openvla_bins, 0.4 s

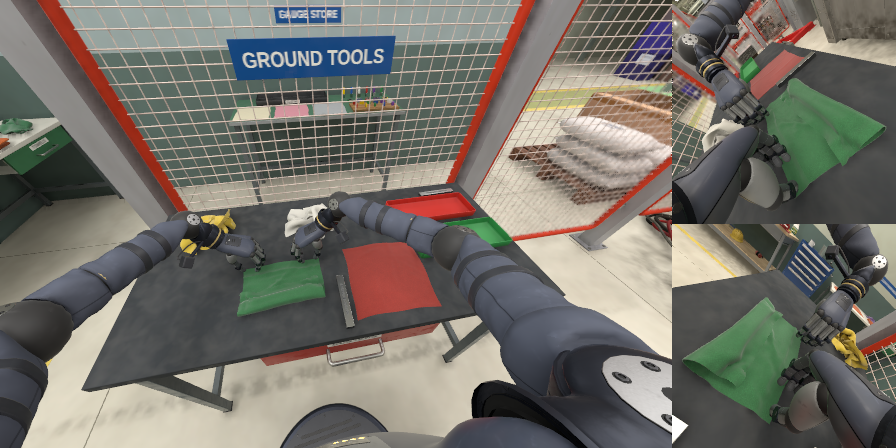R -90 110 739, -2 71 70, -97 16 -19, 28, tips 15 25 125, 21 68 126, 4 68 126, -12 69 122, -28 71 109. L -272 139 710, 2 70 71, -99 11 -8, 27, tips 15 -26 124, 21 -68 126, 4 -68 125, -13 -68 122, -28 -70 110. Base. Head -15 45. Camera 1479, 0 -71 -71

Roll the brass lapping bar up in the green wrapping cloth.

128 130 130 128 125 124 74 128 128 128 128 128 128 128 128 128 128 128 128 128 128 128 128 129 130 128 133 131 74 128 128 128 128 128 128 128 128 128 128 128 128 128 128 128 128 128 128 128 128
